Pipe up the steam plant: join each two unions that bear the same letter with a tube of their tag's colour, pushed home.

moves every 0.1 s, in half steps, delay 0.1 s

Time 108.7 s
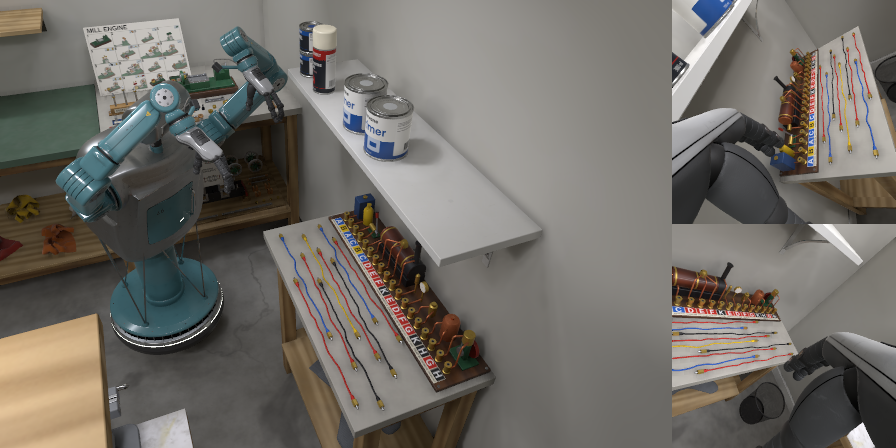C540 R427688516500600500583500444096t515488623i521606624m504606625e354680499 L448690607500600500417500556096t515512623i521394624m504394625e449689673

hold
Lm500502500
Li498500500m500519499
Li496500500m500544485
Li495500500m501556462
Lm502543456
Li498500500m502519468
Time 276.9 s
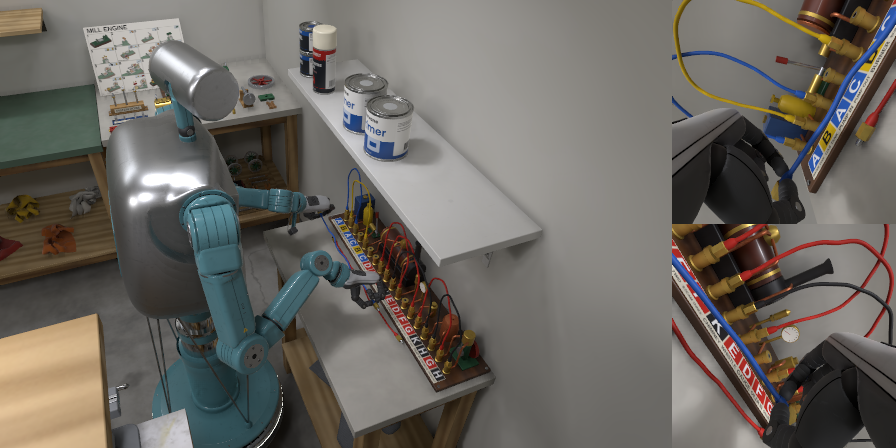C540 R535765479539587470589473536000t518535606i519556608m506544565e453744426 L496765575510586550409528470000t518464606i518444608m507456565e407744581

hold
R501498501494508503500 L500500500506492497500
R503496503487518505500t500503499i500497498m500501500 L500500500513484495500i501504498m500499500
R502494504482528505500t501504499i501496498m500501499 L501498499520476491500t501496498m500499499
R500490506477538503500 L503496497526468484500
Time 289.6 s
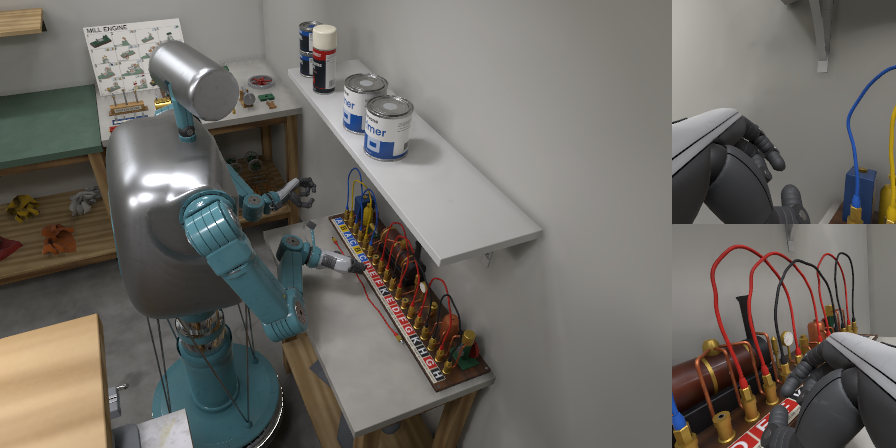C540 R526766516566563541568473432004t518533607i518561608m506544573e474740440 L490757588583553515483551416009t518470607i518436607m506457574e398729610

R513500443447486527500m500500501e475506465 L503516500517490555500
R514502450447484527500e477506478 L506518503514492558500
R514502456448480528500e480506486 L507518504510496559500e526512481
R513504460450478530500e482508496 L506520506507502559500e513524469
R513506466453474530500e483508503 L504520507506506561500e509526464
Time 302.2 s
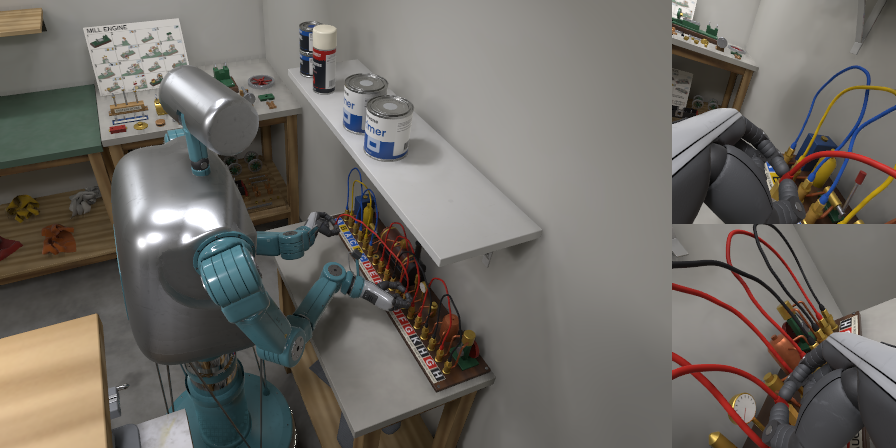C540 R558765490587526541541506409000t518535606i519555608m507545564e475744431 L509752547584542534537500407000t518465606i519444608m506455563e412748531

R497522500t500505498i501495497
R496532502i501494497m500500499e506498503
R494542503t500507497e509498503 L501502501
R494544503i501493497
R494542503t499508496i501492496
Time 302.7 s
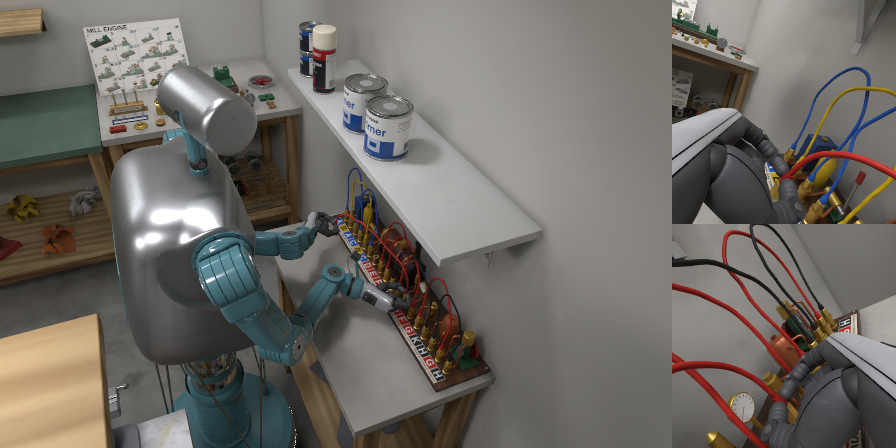C540 R559765490588523541541506409000t520536606i520556607m507545563e476743431 L508752547584542534537500407000t518465606i519444608m506455563e412748531

R496528502t499508496e504500496
R497514500i500491496e508500491
R500508500
R500506500
R499506501
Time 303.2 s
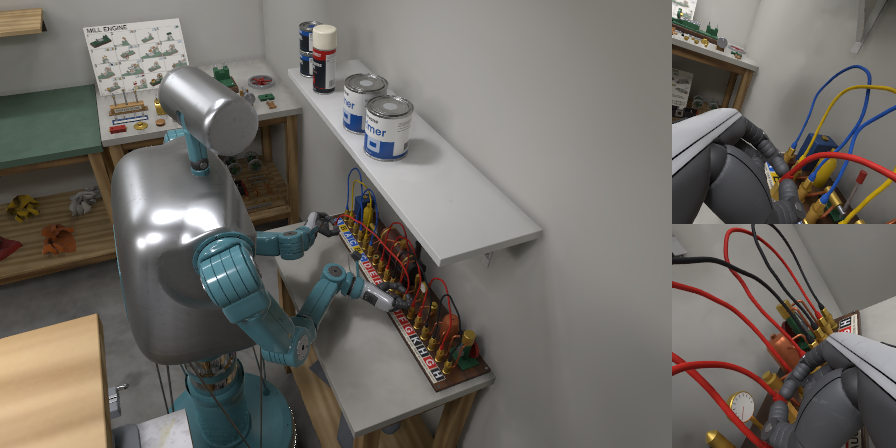C540 R559765490587526541541506409000t519536606i519556607m507545563e478743430 L508753547584542534537500407000t518465606i519444608m506455563e412748531

hold
hold
R494518503
R490528505
R489530506
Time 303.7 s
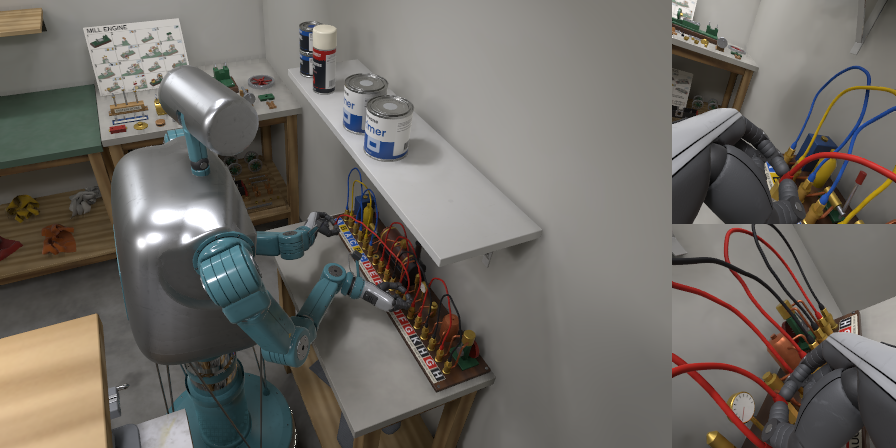C540 R559765490588525541541506409000t519536606i519556608m507545563e478743430 L508752547584542534537500407000t518465606i519444608m506455563e412748531

hold
hold
R490530505
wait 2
R487536507
R485540510
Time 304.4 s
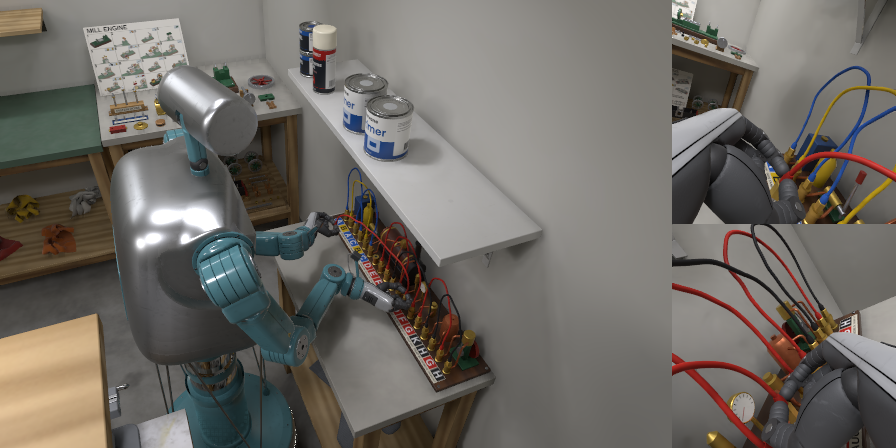C540 R559765490588524541541505409000t519536606i519556607m507545563e478743431 L508752547584542534537501407000t518465606i519444608m506455563e412748531

hold
R485540507
R503502503500500500500
hold
hold
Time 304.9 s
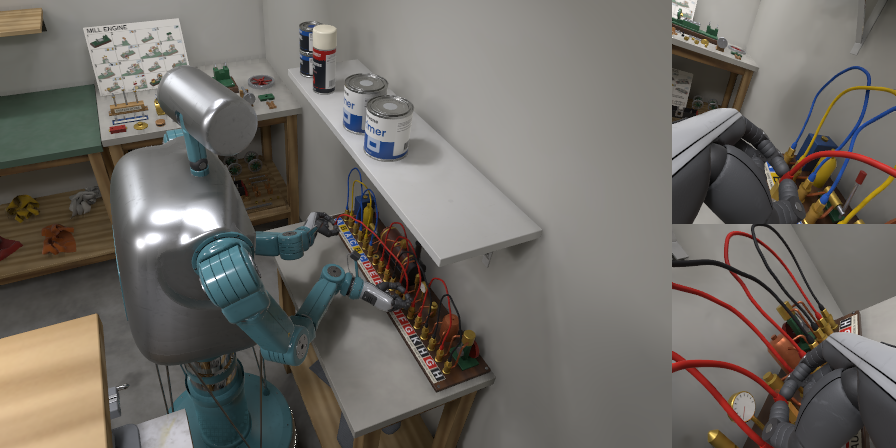C540 R559765490588524541541505409000t518536606i519556608m507545563e477743430 L508753547584542534537500407000t518465606i519444608m506455563e412748531

hold
hold
hold
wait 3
R497512500499500504500
R493518499499500507500
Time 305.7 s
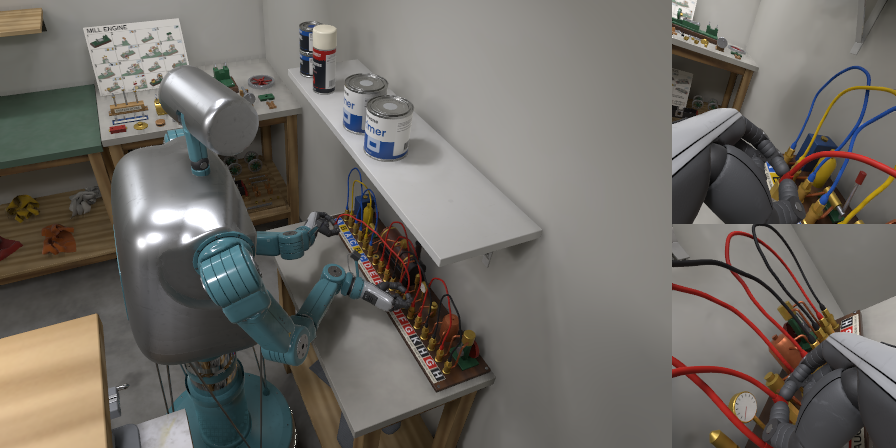C540 R559765490588523541541505409000t518536606i519556608m507545563e477743431 L509752547584542534537500407000t518465606i519444608m506455563e412748531

hold
R494514500
hold
hold
hold
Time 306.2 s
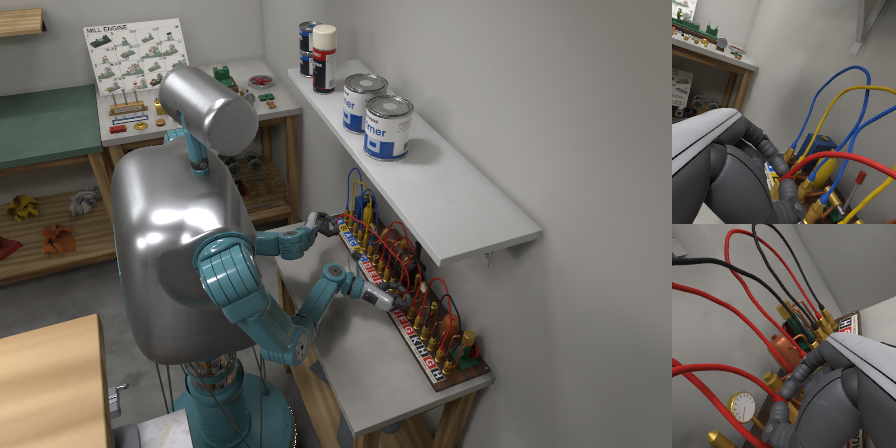C540 R559765490588525541541506409000t519536606i519556608m507545563e477743430 L508752547584542534537500407000t518465606i519444608m506455563e412748531

R493500502
R494490500
R499486501498500490500
R503488500495500482500t501506497i502492496
R503494500497500486500t500504498i501495497
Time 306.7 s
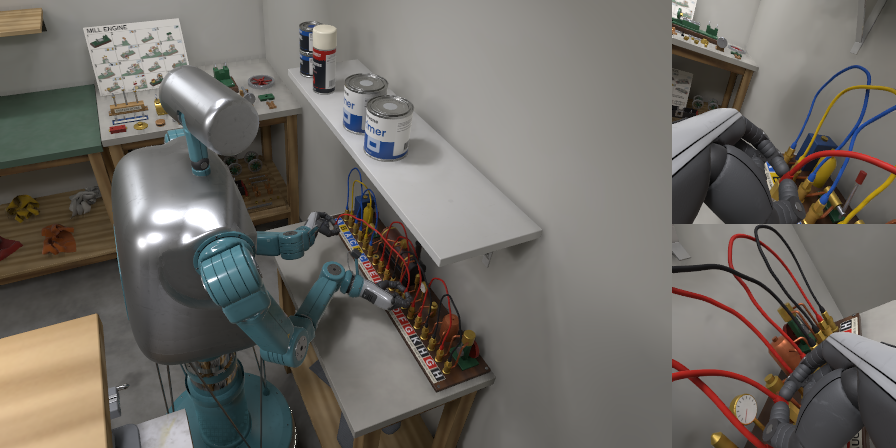C540 R558763490589522541541503409000t518536606i519556608m507545563e477743430 L508752548584542534537500407000t518465606i519444608m506455563e412748531

Rt500503499i501496498
hold
Rm500500501
hold
hold
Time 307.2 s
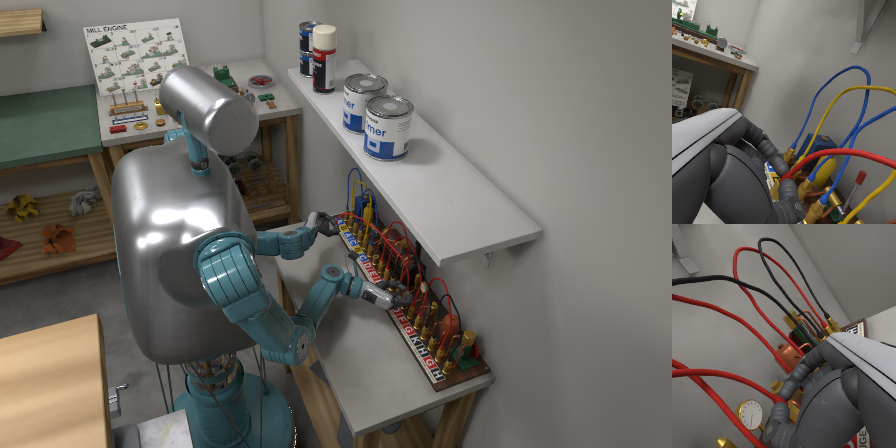C540 R559762490590519540541500409000t518536606i519556608m507545563e477743430 L509752547584542534537500407000t518465606i519444608m506455563e412748531

R500502500
hold
hold
hold
R500506497513502495500
R500510497522502491500
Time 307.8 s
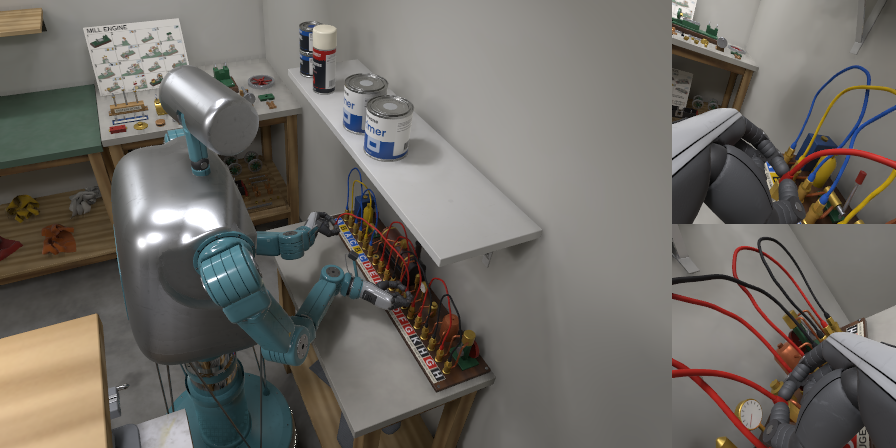C540 R559763490590518540541501409000t518536606i519556608m507545564e477743430 L509752547584542534537500407000t518465606i519444608m506455563e412748531

R499512499517500494500
R500510500
R500510500
R499508501
R497516500t501504498i500495497
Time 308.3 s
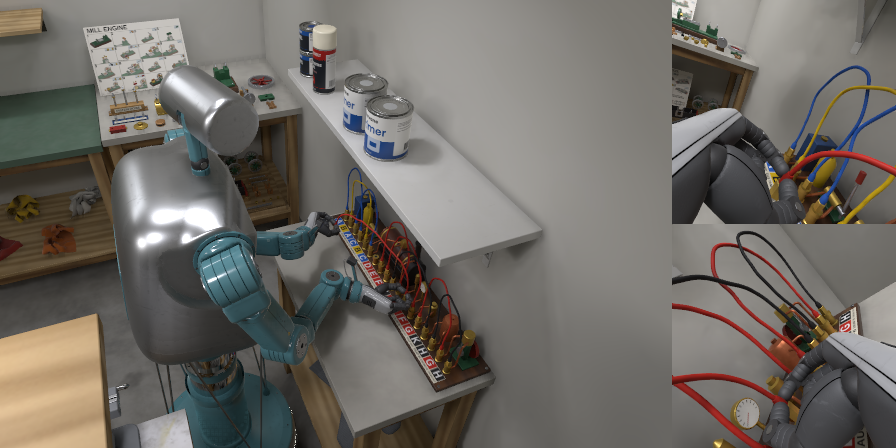C540 R558765490590510542541508409000t518536606i519556608m507545564e477743431 L509752547584542534537500407000t518465606i519444608m506455563e412748531

R496526499i501494497
R494534500t501505497i501494496m500500499
R493540502t500506497i501493496
R492538500t500507496i501492495
R493528499t500508496i501491495
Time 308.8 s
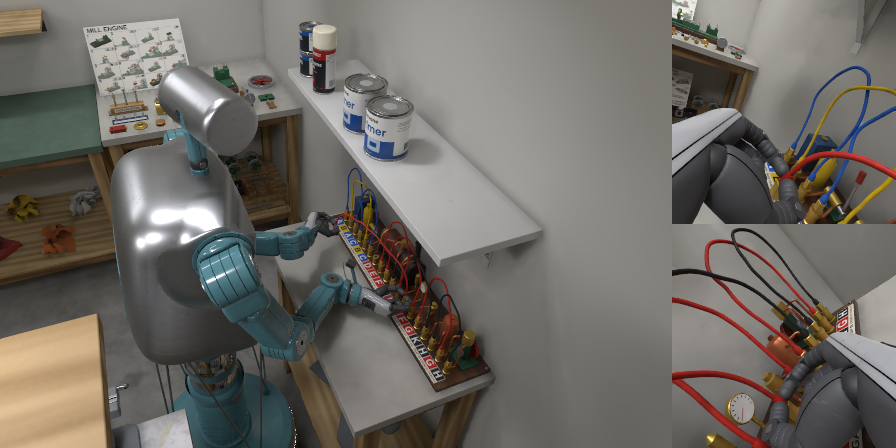C540 R559767490591508541541508409000t519536606i519556608m507545563e477743433 L508752547584542534537500407000t518465606i519444608m506455563e412748531

R496516499e503502494
R497504497
R499498499
R499496499
R499496499
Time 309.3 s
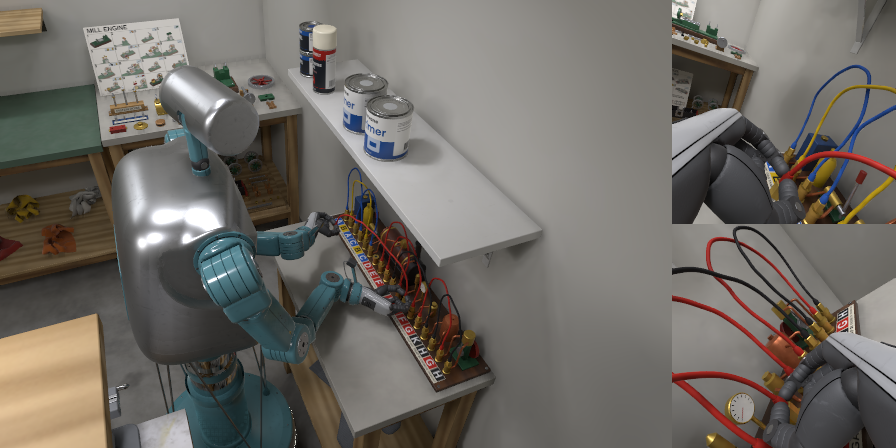C540 R558767490590511541541508409000t518536606i518556608m507545563e477743432 L509753548584543534537500407000t518465606i519444608m506455563e412748531

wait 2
R499500499t501504498i501495497
R499502499t501500500i500501500
Rt500499500
Rt500498500i500502500
Rt500497500i500503500
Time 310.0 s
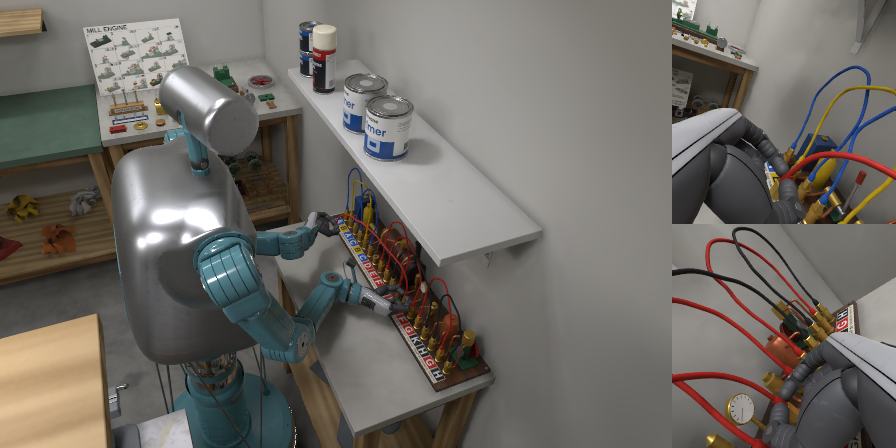C540 R558767490590511542541508409001t518535606i518557609m507545563e477743431 L509752547584542534537500407000t518465606i519444608m506455563e412748531

R497500497t500497500i499503500
R483496489t500498500i499504500 L501502499
R464492477t500501500 L506502494501500496500
R446486458496492504500t500501500i500502500m500499504 L519506482503506491500
R440478441492484509500m500498507e466514393 L536512468503510491500
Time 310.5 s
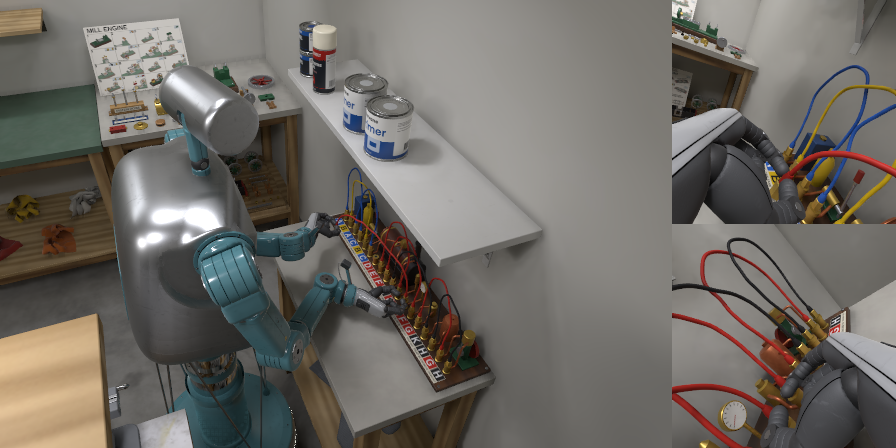C540 R551765485589513543542508410004t517533606i518561608m507545563e472746423 L510753546586540533536500407000t518465606i519444608m506455563e413748531

R453466433485474513500m500498508e481502372 L564520453504514490500
R471456434481466518500i500500499m500500506e498486366 L588526442503518489500t501497499i500505497
R491456445478464518500m500501505 L598530449498510490500e587486483
R502458458478464518500 L595530466496500493500t501496498i501506496e606476493
R506468470481470515500 L580528488496492496500t501495498e600470496
